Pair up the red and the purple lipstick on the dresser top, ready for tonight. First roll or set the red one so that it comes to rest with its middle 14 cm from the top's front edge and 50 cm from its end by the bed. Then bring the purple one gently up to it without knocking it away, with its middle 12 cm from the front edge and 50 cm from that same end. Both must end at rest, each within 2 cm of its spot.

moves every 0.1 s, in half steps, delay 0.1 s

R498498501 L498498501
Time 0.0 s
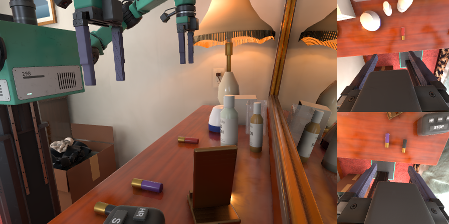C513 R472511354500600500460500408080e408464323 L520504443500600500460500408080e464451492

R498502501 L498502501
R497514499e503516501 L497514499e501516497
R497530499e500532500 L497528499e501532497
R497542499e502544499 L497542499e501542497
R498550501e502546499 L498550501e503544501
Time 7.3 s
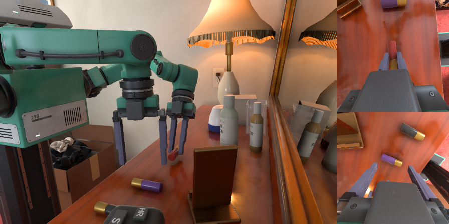C513 R486557357499600500401499515080e420496329 L505568392481588456408499539018e478498481

R499516503500532500500 L498508501
R498508501500520500500 L498502501500500500520
R497504499499510498500
hold
hold
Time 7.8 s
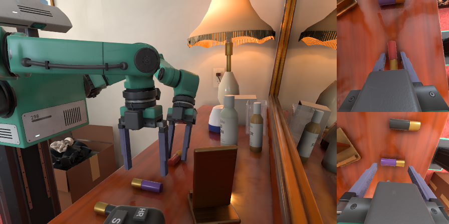C513 R487561358499600500409499540080e421497329 L504571392480587456409499540038e479499480

hold
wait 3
R498496501 L496496502
hold
hold
hold
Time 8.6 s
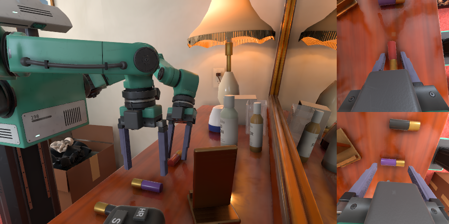C513 R487561358500600500409500540080e421497329 L504570392480587456408499540038e479499480

R497502499502500499500 L499470503
R497506499 L501438511
R497516499 L509414534
R498524501 L518408556
R499530503 L526418579500500500500
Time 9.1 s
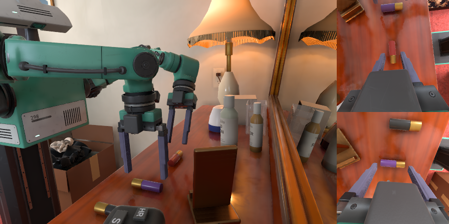C513 R487564357500600501409500540080e420498329 L506557396480587456408500540038e477496484

R498532501 L533438596
R498526501 L535456606
R498520501e505504502 L536468607
R498514501e504500503 L533480596
R497508499500500500488 L524490576
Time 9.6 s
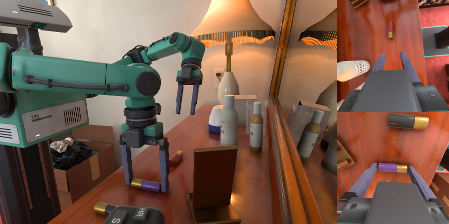C513 R487571358500600500409500540080e421501328 L515543422481587455408500540038e471496497

L512496544
R497500499
hold
R497498499
R497486499500500500495
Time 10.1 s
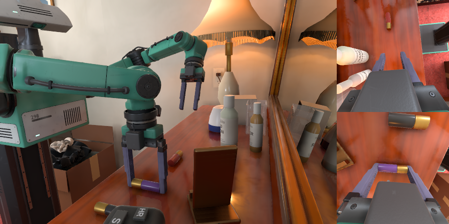C513 R487572358500600500409500540071e422501329 L518543430480587456408500540038e469497500

R497472499
R498458501
R498454501
R497470499
R497488499
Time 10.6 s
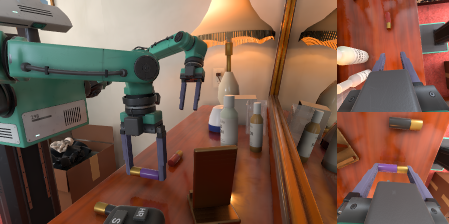C513 R487563358500600500409500540071e421498329 L518543430480587456408500540038e469497500

hold
hold
R501498511500486500504
R504494525500468500500
R504492538500454500500
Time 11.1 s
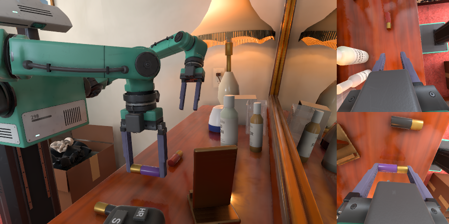C513 R487563359499600500406499534071e421498329 L518543429480587456408500540038e469497500

R506494549500444500500
R507494553502438499500
R507494553502438499500
R505496552501438497500
R505500552499438498500e526500532
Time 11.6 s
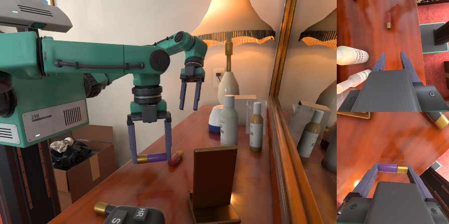C513 R490561372499600500402499481071e427498335 L518543430480587456408500540038e469497500

R506502554500438500500e525500534
R507502553502438499500
R507506553502438499500
R510508549502438499500
R509514547499436498500
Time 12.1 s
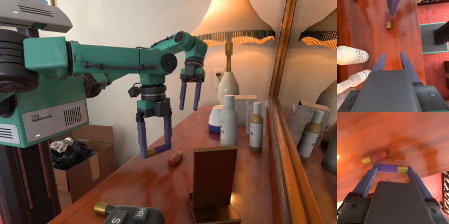C513 R492563387499600500428499431071e433499343 L518543430480587456408500540038e469497500

R512520544499440498500
R515530533502458499500
R517534520502476499500
R518528504
R516516496
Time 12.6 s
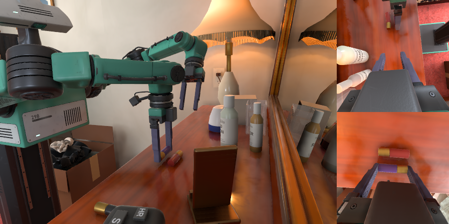C513 R497570396499600500460500408071e439504352 L518543430480587456408500540038e469497500

R511506494 L497498499
R508502494
hold
R501500497
hold
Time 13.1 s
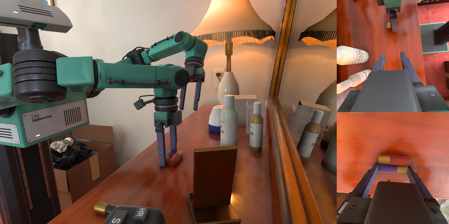C513 R499572394499600500460500408071e440506354 L518543430480587456408500540038e469497500

R497500499500498500500
hold
hold
R497500499500500500510
hold
hold
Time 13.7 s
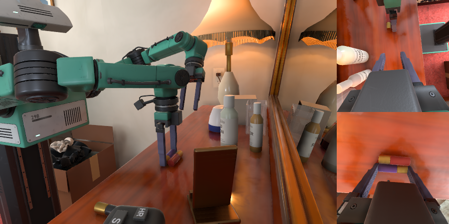C513 R500572394499600499461499408071e440506354 L518543430480587456408500540038e469497500

hold
R497496499
R497484499
R497468499
R492446497
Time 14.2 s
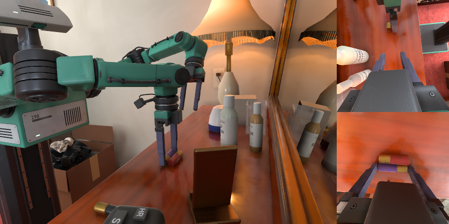C513 R500570394499600500461499408080e440506354 L518543430480587456408500540038e469497500

R486426496
R474410489
R462404484
R457422482
R460448485e476472476
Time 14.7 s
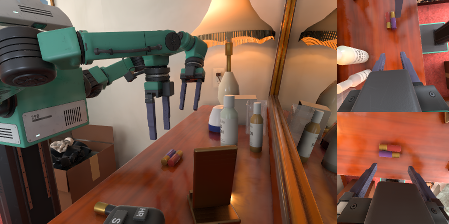C513 R494549392500600500461500408080e436497351 L518543430480587456408500540038e469497500

R475474491e484482486
hold
hold
R497500499
hold
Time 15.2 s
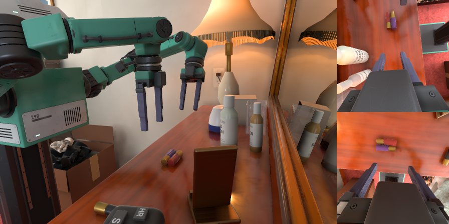C513 R490544391500600500461500408080e433493347 L518543430480587456408500540038e469497500

hold
R496498497
R496498497
hold
hold
hold
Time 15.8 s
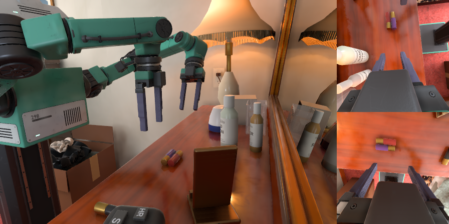C513 R490544390499600500461499408080e433493347 L518543430480587456408500540038e469497500

hold
hold
hold
hold
hold
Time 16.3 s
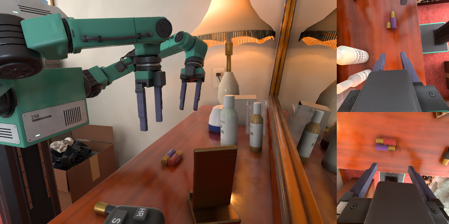C513 R490544390499600500461499408080e433493347 L518543430480587456408500540038e469497500

done
